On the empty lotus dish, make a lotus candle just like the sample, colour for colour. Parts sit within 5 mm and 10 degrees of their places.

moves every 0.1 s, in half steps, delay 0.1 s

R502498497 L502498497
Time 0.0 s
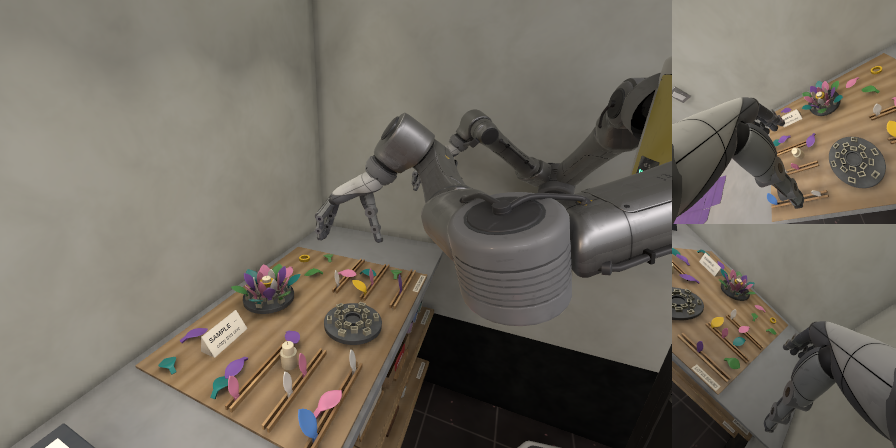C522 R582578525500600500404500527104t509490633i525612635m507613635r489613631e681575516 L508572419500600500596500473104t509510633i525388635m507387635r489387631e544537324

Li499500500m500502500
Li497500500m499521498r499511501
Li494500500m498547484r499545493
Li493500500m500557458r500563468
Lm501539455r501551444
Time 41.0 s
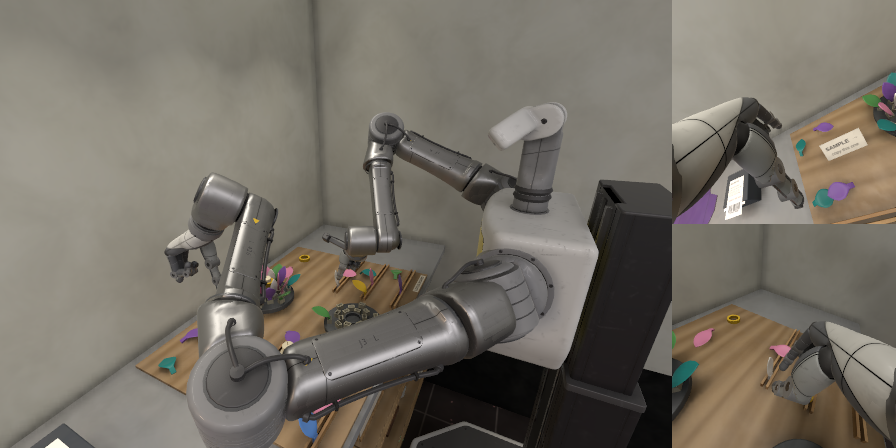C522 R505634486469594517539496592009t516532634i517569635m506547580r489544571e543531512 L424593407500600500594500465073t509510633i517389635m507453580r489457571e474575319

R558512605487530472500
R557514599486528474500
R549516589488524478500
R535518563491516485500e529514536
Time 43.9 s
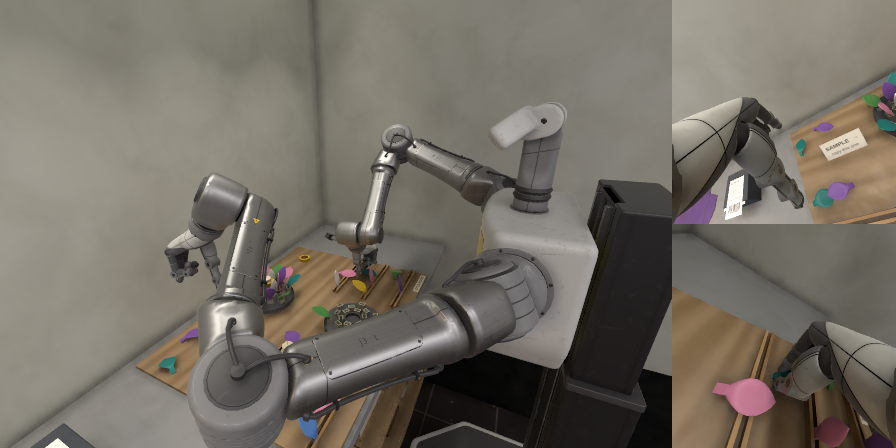C522 R520651514497600508562495579000t517538634i517562636m506547577r489544568e553542531 L424593407500600500594500465073t509510633i517389635m507453580r489457571e474575319

R503486499t501508498m500500497r500500497
R501472498
R499448490499504497500t501507498m500500497r500501498
R496428476496512495500e506454480
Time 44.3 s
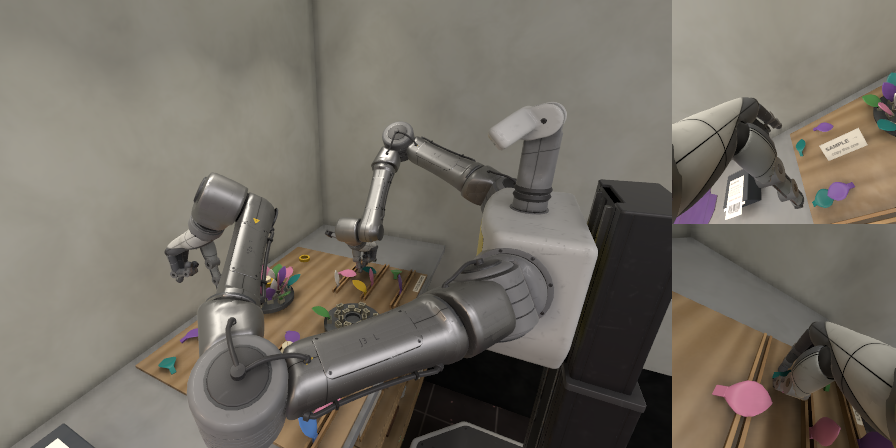C522 R520645513498600508562495578000t517539634i517563636m507547573r489544565e554538530 L424593407500600500594500465073t509510633i517389635m507453580r489457571e474575319

R490418453493524493500e493452467
R481422430489534488500e478464457
R477442411484542485500e461486453
R475466400479548484500e455508456
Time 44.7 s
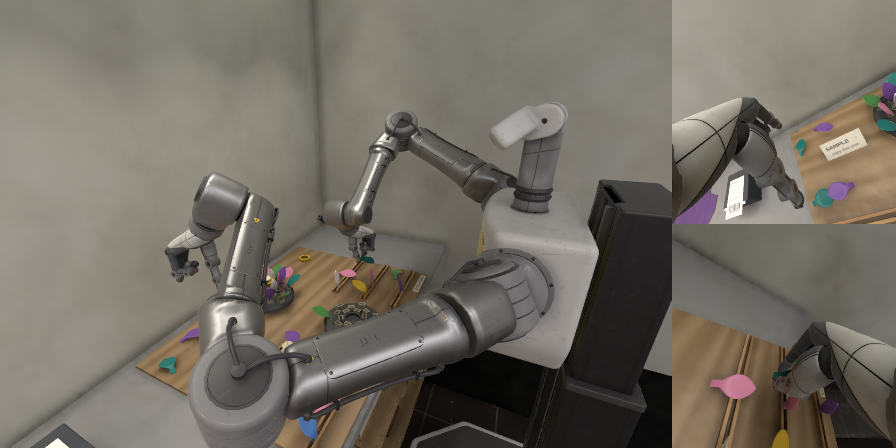C522 R517631500506600500578496563000t517539634i517563636m507547572r489545564e551530523 L424593407500600500594500465073t509510633i517389635m507453580r489457571e474575319

R474480397478552486500e454520460
R475490395477552487500e461540479
R475494395475552491500e470568506
R479498398474552492500e477582521
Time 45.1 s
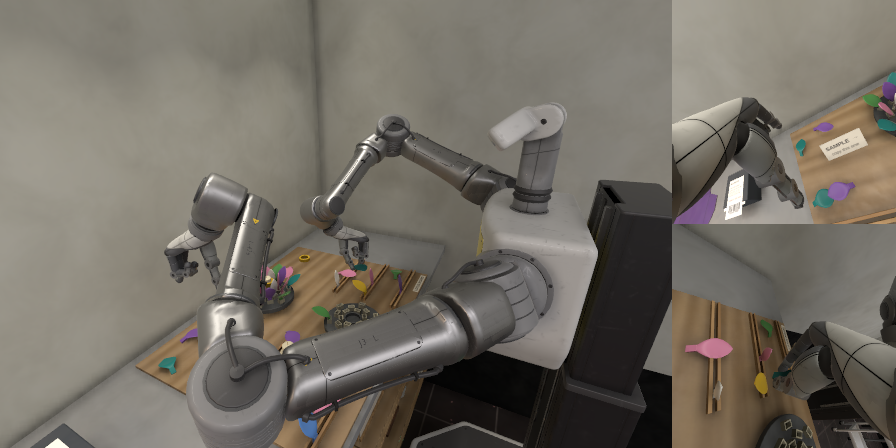C522 R512628477511598483595495532000t517539634i517563636m507547572r489545564e544537518 L424593407500600500594500465073t509510633i517389635m507453580r489457571e474575319

R480502399473552494500e485582523
R480504396473552497500e489578521
R480506396471552500500e493574522
R480506396472552503500e499564521
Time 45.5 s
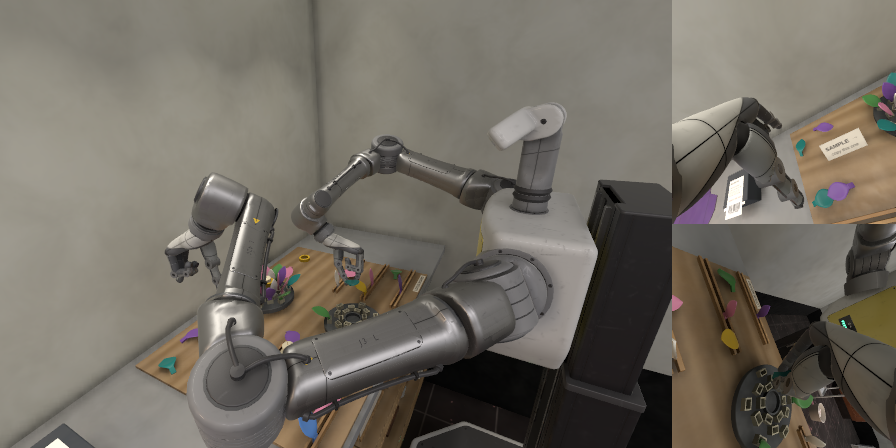C522 R507628455503593463600495497000t517539634i517563636m507547572r489545564e541551522 L424593407500600500594500465073t509510633i517389635m507453580r489457571e474575319

R481512397473552504500e504572524
R484520401474550507500e502564518
R487536417477542506500e501558513
R492546440482532505500e500550507
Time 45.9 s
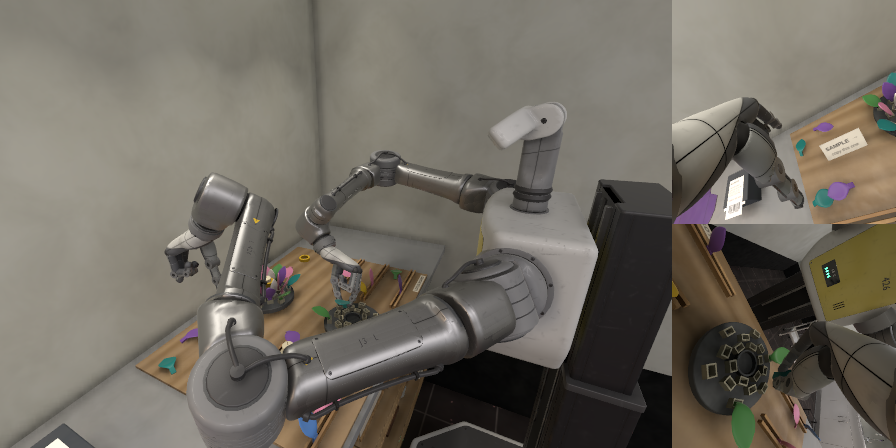C522 R502632435486586451594496465000t517539634i517563636m507547572r489545564e541562524 L424593407500600500594500465073t509510633i517389635m507453580r489457571e474575319

R497544465488520504500e499542504
R499534483e498528499
R502518494498504503500
R503506499499502502500
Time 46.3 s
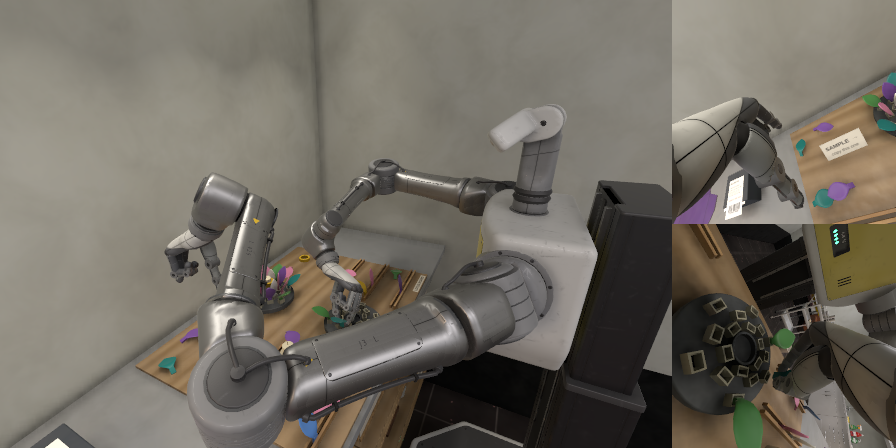C522 R501640429480583448590495457000t517539634i517563636m507547572r489545564e540568524 L424593407500600500594499465073t509510633i517389635m507453580r489457571e474576319

hold
hold
R503506499500504500500
R503512499501506498500
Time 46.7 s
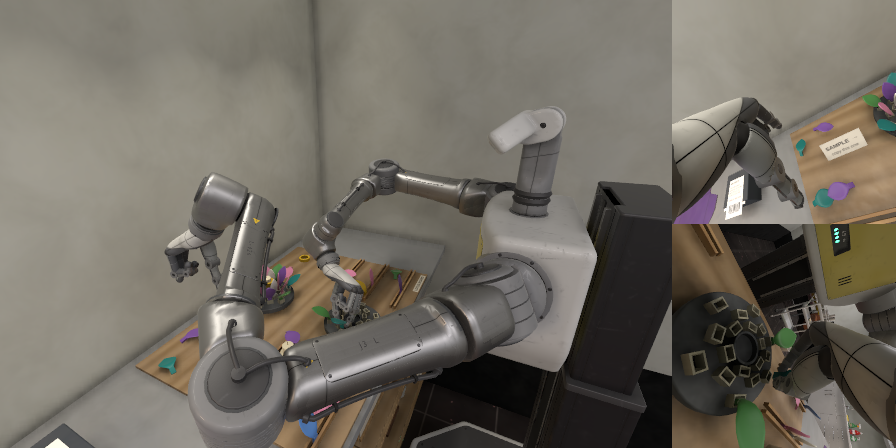C522 R501640430479583448590495456000t517539634i517563636m507547572r489545564e541568525 L424593407500600500594500465073t509510633i517389635m507453580r489457571e474576319

R503516499e498508499
R503514502e497508498
R503512502e498510499
R504512501e495512497
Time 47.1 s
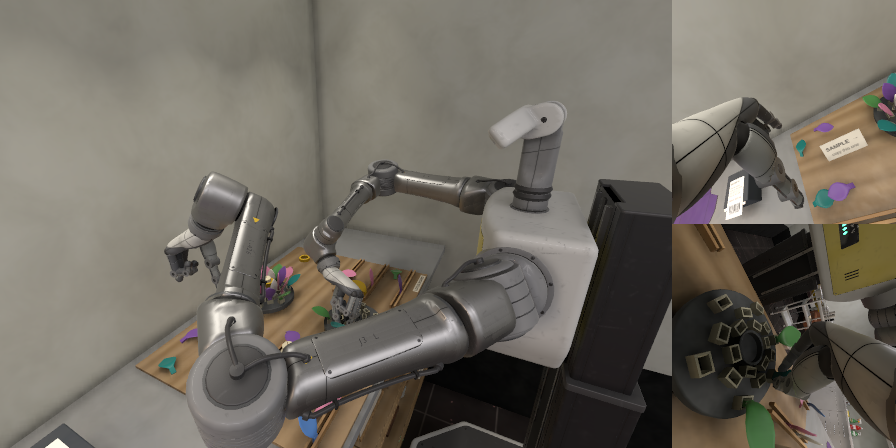C522 R501643430479583449589495455000t517539634i517563636m507547572r489545564e540569525 L424593407500600500594500465073t509510633i517389635m507453580r489457571e474575319

Re498506496
R502502501
hold
hold
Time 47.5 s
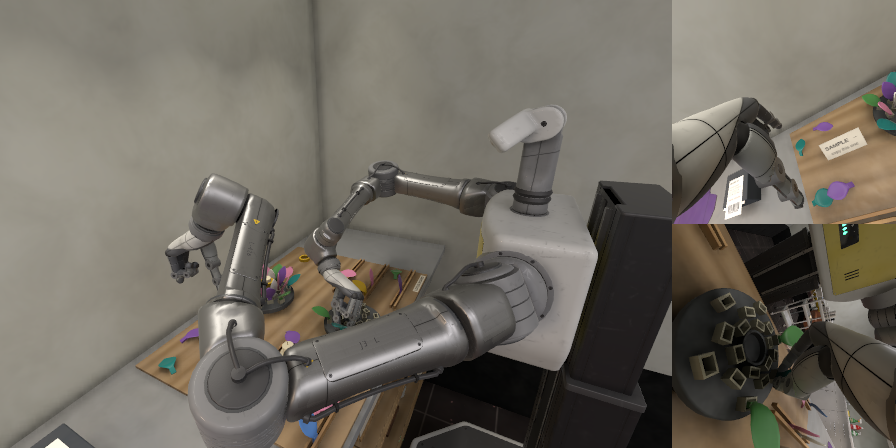C522 R501644430479583449589495455000t517539634i517563636m507547572r489545564e540569524 L424593407500600500594500465073t509510633i517389635m507453580r489457571e474576319

Rt501505499i501495499
R502502501503500499500t500502500i500498500
Rt500499500i500500499
R502502501499500502500i500501500
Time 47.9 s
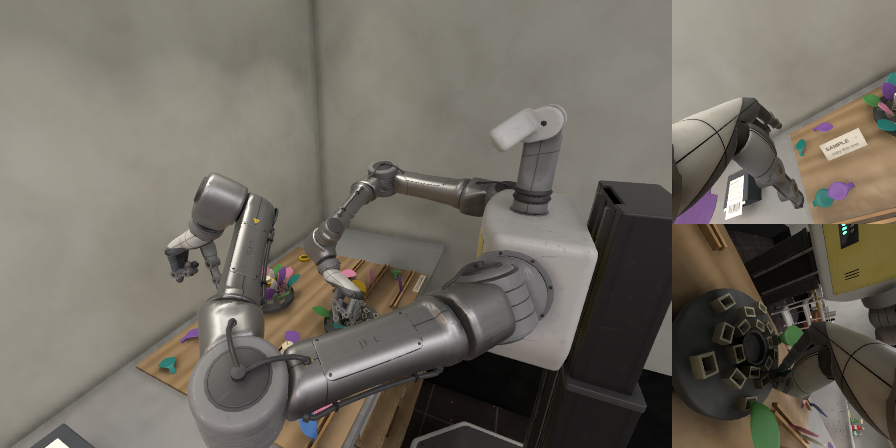C522 R501644430479584450589495455001t516538635i517563636m507547572r489545564e540569524 L424593407500600500594500465073t509510633i517389635m507453580r489457571e474576319

Rt500499500i500501500
Rt500499500i500501500
R503502499t500498500i500502500
R503498499t500498500
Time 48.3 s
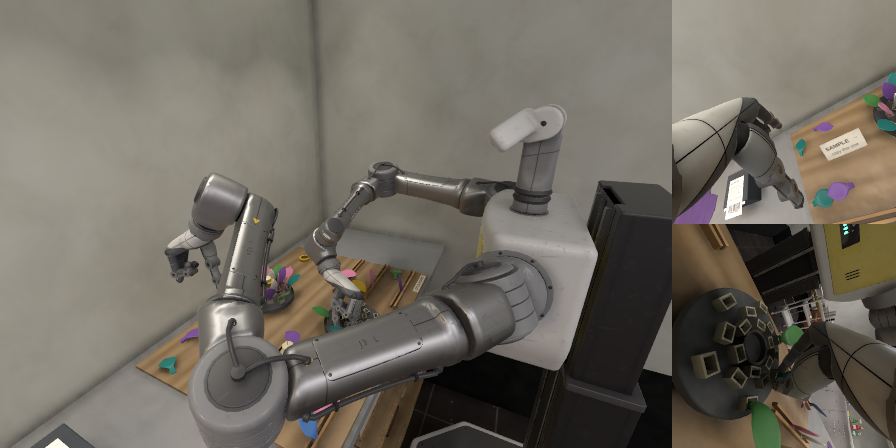C522 R501644430478583449589495455004t516536635i517565636m507547572r489545564e540569525 L424593407500600500594500465073t509510633i517389635m507453580r489457571e474576319

R505480503t500498500i500502500
R503458502e503474502
R491448477t500500499m500500502r500500502e486474481
R475454448t500501500m500499503r500499504e468484458
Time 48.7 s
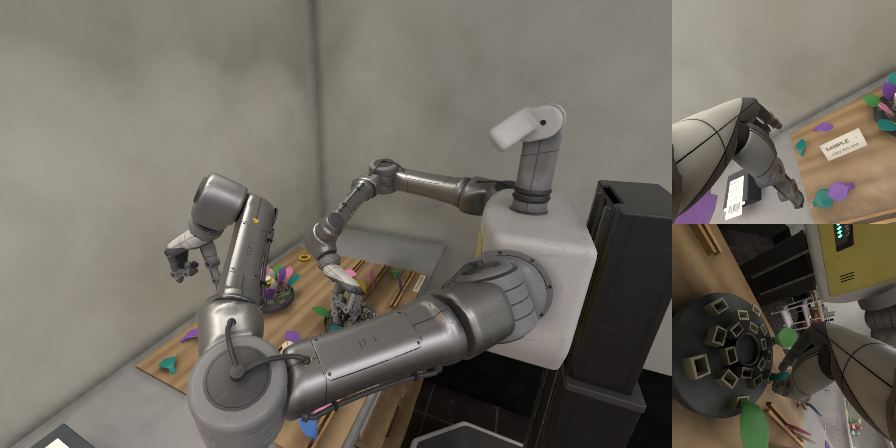C522 R501638428478583449589496454006t516534634i517567636m507547572r489545565e540565524 L424592407500600500594500465073t509510633i517389635m507453580r489457571e474575319

R466476428m500498504r500499505e456500440
R465496429i500499500m500499504r500499504e457510438
R479518455r500500503e471520457
R496526488m500500502
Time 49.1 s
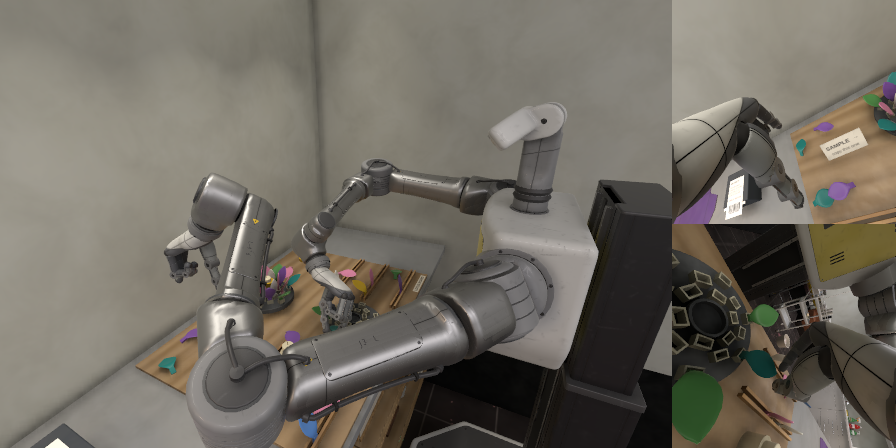C522 R494636415479584449589495455005t516535635i517566636m507546577r489543570e532566512 L424593407500600500594500465073t509510633i517389635m507453580r489457571e474575319

R511514519m500501502r500500501
R520496532
R515492524
Rm500501501
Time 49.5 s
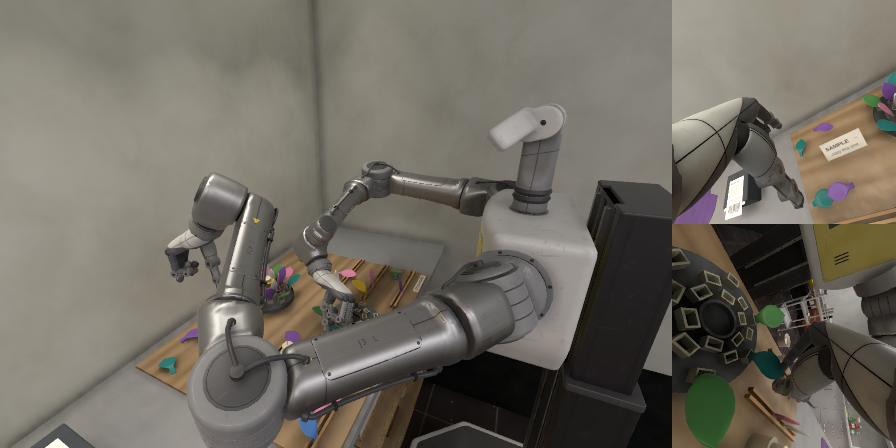C522 R496638419478583449589495454005t516535635i517566636m507546579r489544571e535567517 L425593407500600500594500465073t509510633i517389635m507453580r489457571e474576319

hold
hold
hold
hold
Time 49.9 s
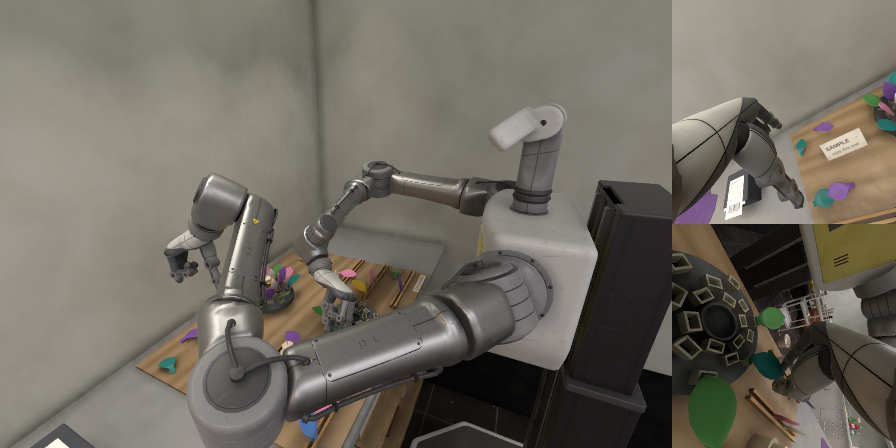C522 R496638419478583449589495455005t516535635i517566636m507547580r489544571e535567516 L424593407500600500594500465073t509510633i517389635m507453580r489457571e474576319

R498488492t500499500i499501500
R496476488t499497500i499503500
R511466512504498498500e510498514
R534464551505496496500e527492539
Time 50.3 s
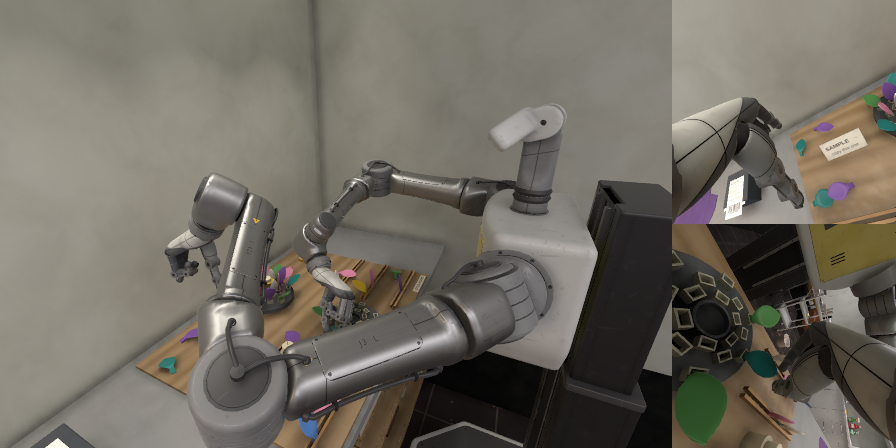C522 R496634419479584450589495455009t516533635i516568636m507547580r489544571e535566517 L424593407500600500594500465073t509510633i517389635m507453580r489457571e474575319

R554476586508494495500
R565494605509492497500e558488569
R571504611510490495500e562488567
R571506611512490493500e562484559
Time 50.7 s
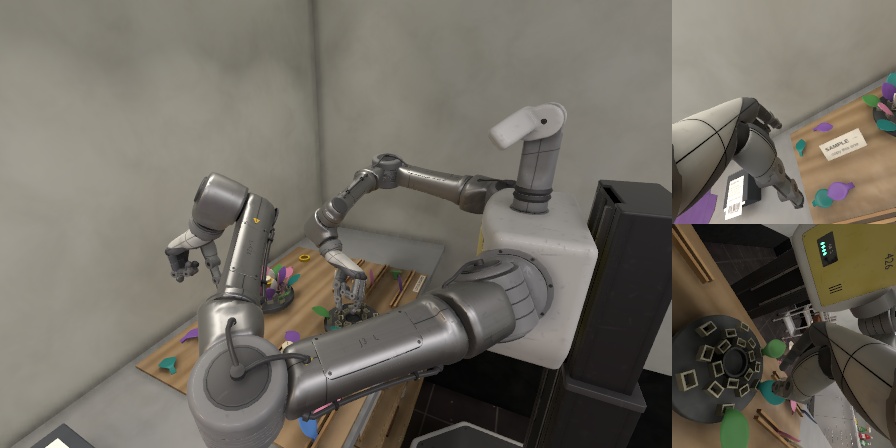C522 R508632439483587454591496459009t515532635i516568636m507547580r489544571e547562531 L424593407500600500594500465073t509510633i517389635m507453580r489457571e474575319

R571506611512490493500e565486557
R571506614513490494500e571488556
R571506614513490494500e571484549
R571506614513490494500e569480540
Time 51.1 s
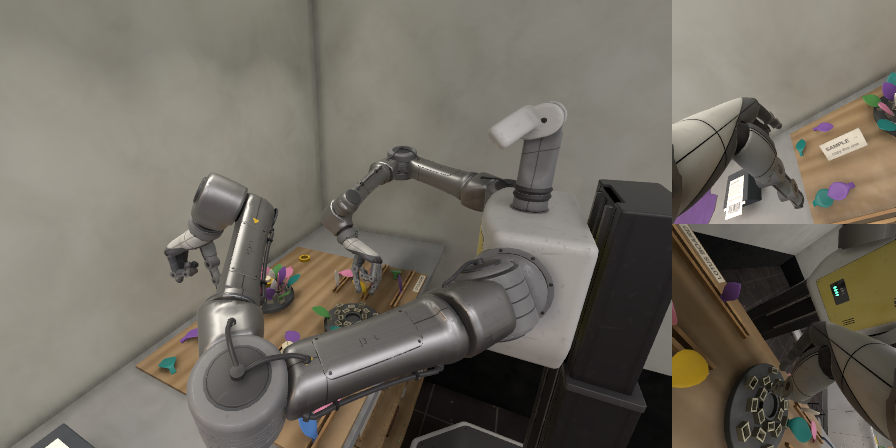C522 R522633462489591460593496465010t515532635i516568636m507547580r489544571e562559543 L424593407500600500594500465073t509510633i517389635m507453580r489457571e474575319

R571506614514490493500
R571508611513490494500
R571512611513490494500e575492532
R569514610513490494500e573486527
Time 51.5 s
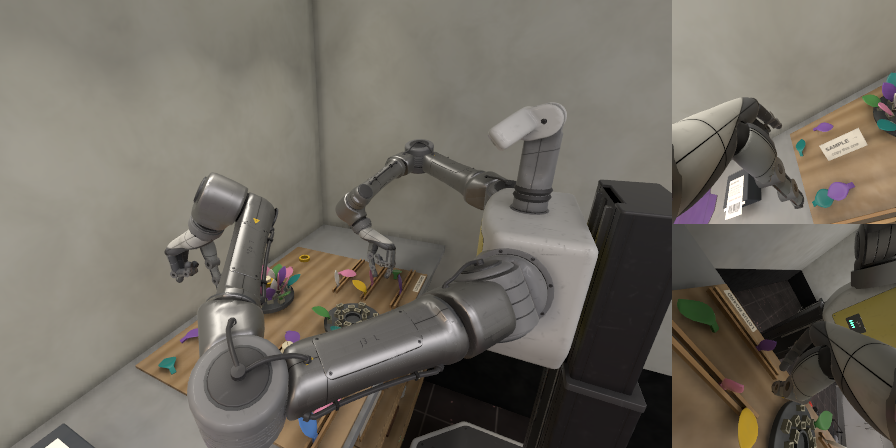C522 R536635486494594468595496470010t515532635i516568636m507547580r489544571e579556552 L424593407500600500594500465073t509510633i517389635m507453580r489457571e474575319

R566514603513490494500
R558516593512490496500
R543518566509494497500
R525518538507496497500
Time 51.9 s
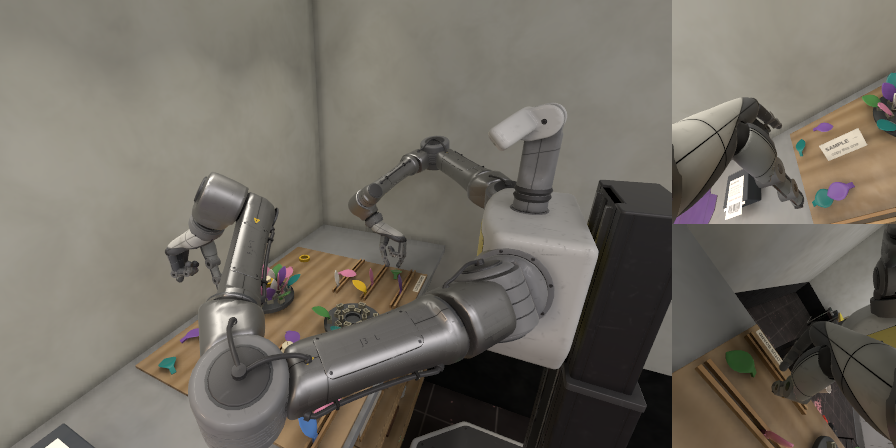C522 R548639505498596474597496475010t515532635i516568636m507547580r489544571e593555556 L425593407500600500594500465073t509510633i517389635m507453580r489457571e474575319

R512512515
hold
hold
R503498499
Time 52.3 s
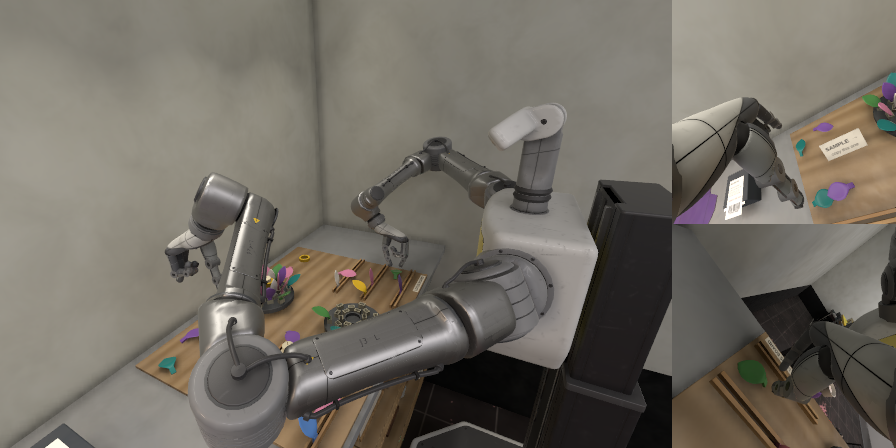C522 R549640507499597475597495476010t515532635i516568636m507547580r489544571e593556556 L424593407500600500594500465073t509510633i517389635m507453580r489457571e474575319

R503502499
R503520499
R502538497e486516500
R501544498
R503540499
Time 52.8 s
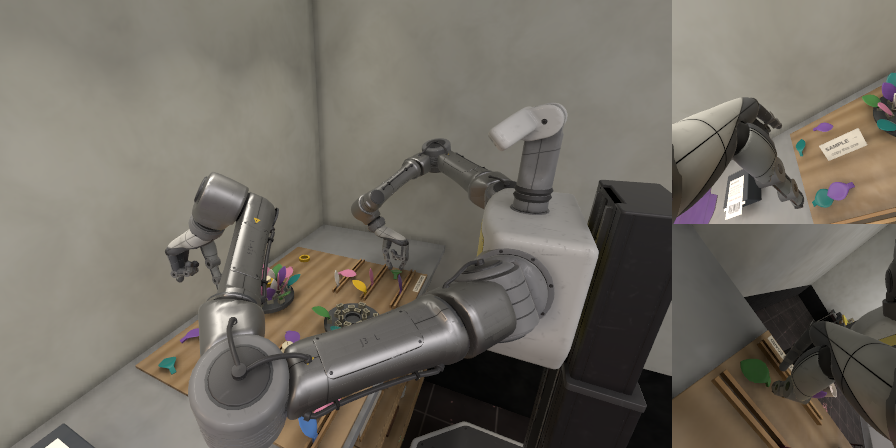C522 R549646506499597475597495476010t515532635i516568636m507547580r489544571e591559556 L424593407500600500594500465073t509510633i517389635m507453580r489457571e474575319

R503528499
R503516499
hold
R502502501
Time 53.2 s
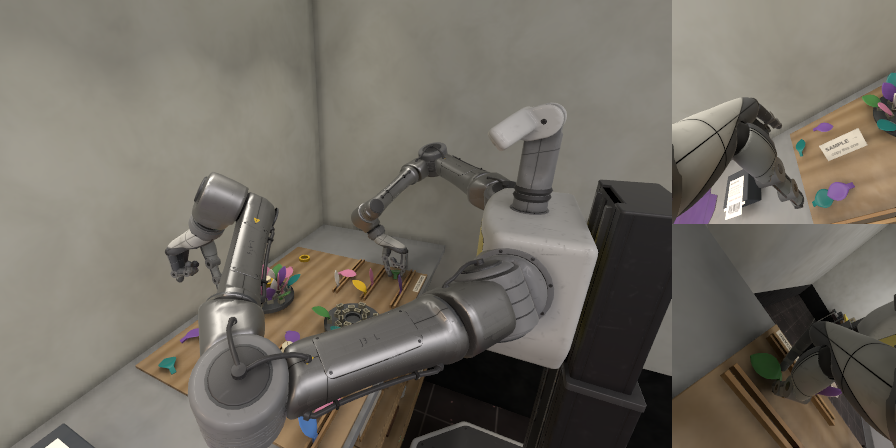C522 R549651506499597475597495476010t515532635i516568636m507547580r489544571e591562556 L424593407500600500594500465073t509510633i517389635m507453580r489457571e474575319

R500500500
hold
Rt500503500i500497500
Rt501506500i501494500
Rt501506500i501494500
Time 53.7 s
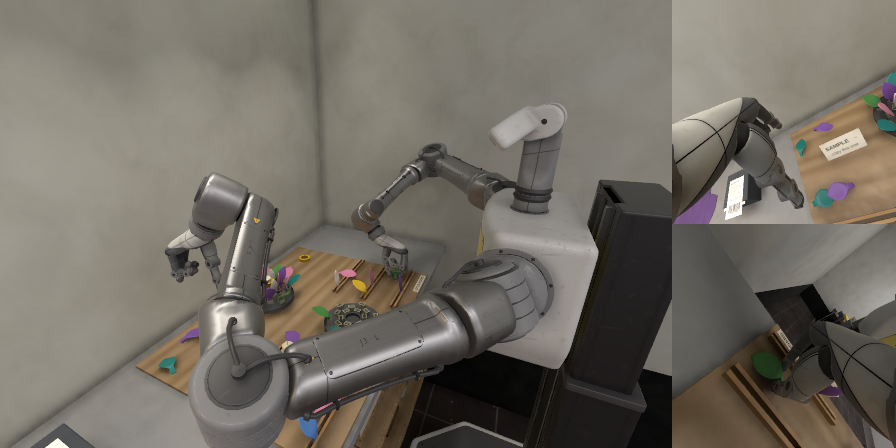C522 R549651507499597475597495476006t516534635i517566636m507547580r489544571e590562556 L424593407500600500594500465073t509510633i517389635m507453580r489457571e474575319

Rt501506500i501494500
Ri500495500
Rt501505498i501495498m500500499r500500499
Rt501507497i501493497m500500497r500500497
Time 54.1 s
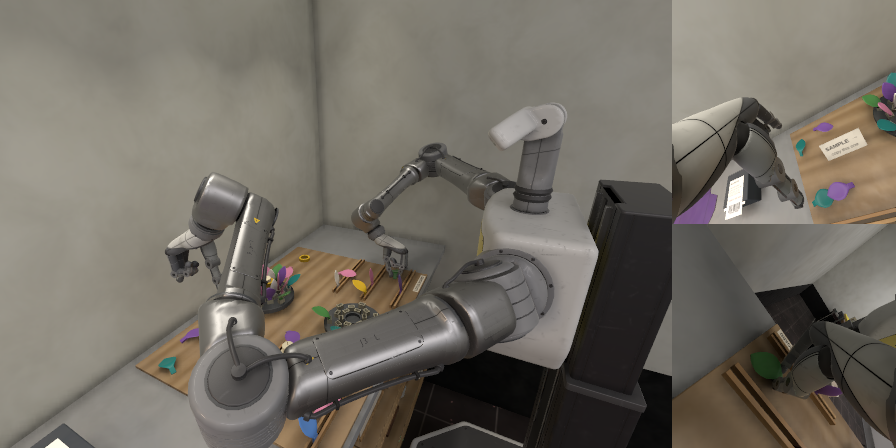C522 R549651507499597476597495476002t516537635i517562636m507547580r489544571e591561556 L424593407500600500594500465073t509510633i517389635m507453580r489457571e474575319

Rt501509497i501492497m500500496
R503498499t501509498r500500497
R503488499t501507499i501494499m500500497r500500497
R501476496503500499500m500500497r500501497
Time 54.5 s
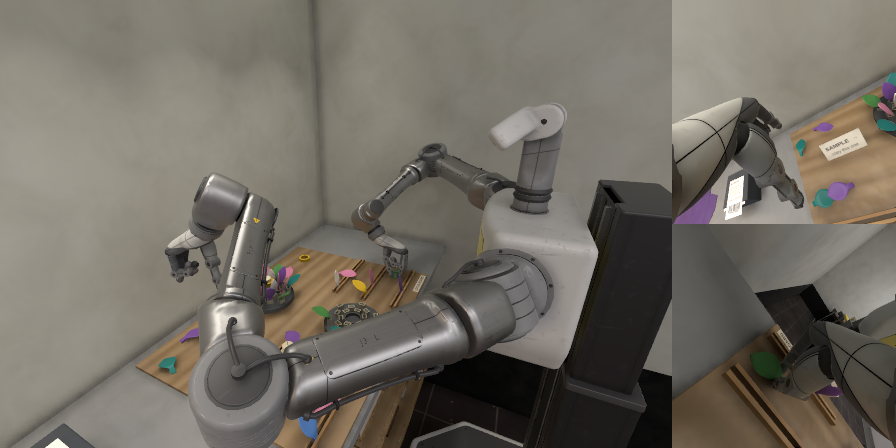C522 R549651507499597475597495476001t516538635i517562636m507547576r489544567e591561556 L424593407500600500594500465073t509510633i517389635m507453580r489457571e474575319

R488462478511502498500i501493498
R475456455519506496500e445470478
R457462431530508491500
R444474413539510487500
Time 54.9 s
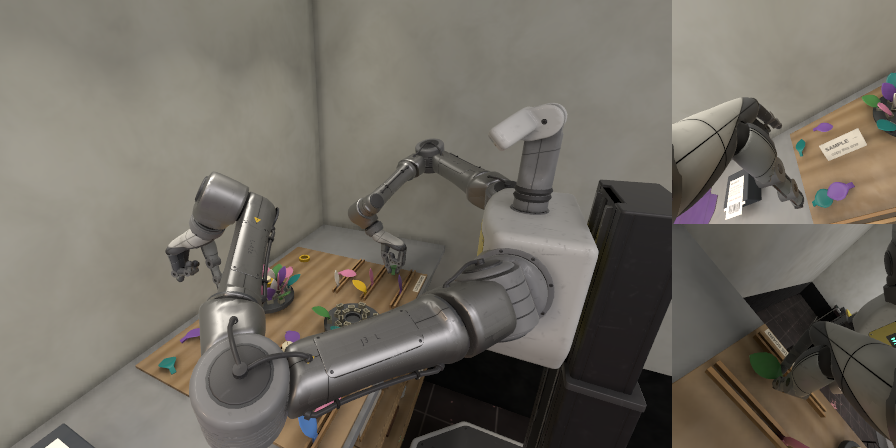C522 R544643499501599489596496472001t516538635i517562636m507547574r489545565e581556552 L425593407500600500594500465073t509510633i517389635m507453580r489457571e474576319

R438482402543512485500e351486421
R438486402543512485500e351486403
R438488402543512485500e358488385
R439492403541512484500e370500374
